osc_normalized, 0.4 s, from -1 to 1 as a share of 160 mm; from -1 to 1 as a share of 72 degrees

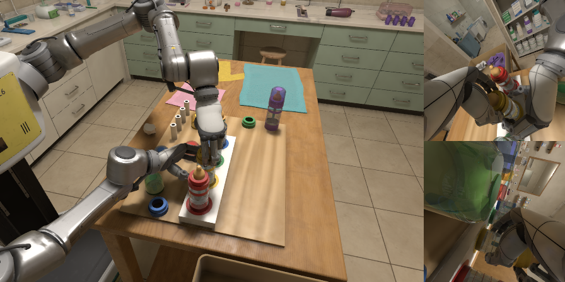R 674 146 931, 91 11 -39, -11 99 0, 47, tips 13 18 134, 25 81 135, 6 82 135, -11 82 131. L 680 145 1008, 1 2 -100, -55 84 1, 47, tips 13 -19 134, 26 -82 136, 7 -82 135, -11 -46 61. Base. Camera 858 -357 1499, -24 73 -64, 94 33 2

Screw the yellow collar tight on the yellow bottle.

[0.001, 0.003, -0.001, 0.000, 0.000, 0.000, 0.38, 0.000, 0.000, 0.000, 0.000, 0.000, 0.000, 0.000, 0.000, 0.000, 0.000, 0.000, 0.000, 0.007, 0.003, -0.002, -0.002, 0.004, -0.593, 0.38, -0.009, 0.000, -0.001, 0.000, 0.000, 0.000, 0.000, 0.000, 0.000, 0.000, 0.000, 0.000, 0.000, 0.000, 0.000]
